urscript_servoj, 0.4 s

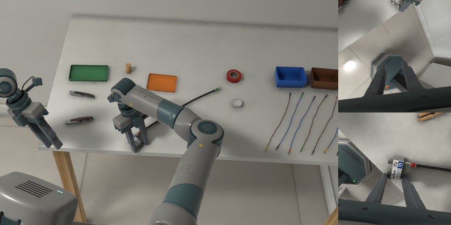R joints 76 25 -87 79 -99 100 14, 636 -184 15, -20 -19 -96, 65 -76 1, 42. L joints 81 40 -76 106 110 -82 -144, 527 91 185, -24 -44 -87, -43 -75 50, 40. Torso joints 704. Camera -272 -227 1383, 61 -4 -79, -2 -100 4
servoj([1.3286, 0.4300, -1.5174, 1.3721, -1.7269, 1.7510, 0.2386]) # right
rq_move(172) # right
servoj([1.4175, 0.6978, -1.3184, 1.8577, 1.9173, -1.4340, -2.5091]) # left
rq_move(174) # left
set_torso([0.704])

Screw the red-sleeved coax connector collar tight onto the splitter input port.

servoj([1.3411, 0.4262, -1.5140, 1.3721, -1.7162, 1.7665, 0.2414]) # right
servoj([1.4177, 0.6983, -1.3181, 1.8586, 1.9175, -1.4340, -2.5085]) # left
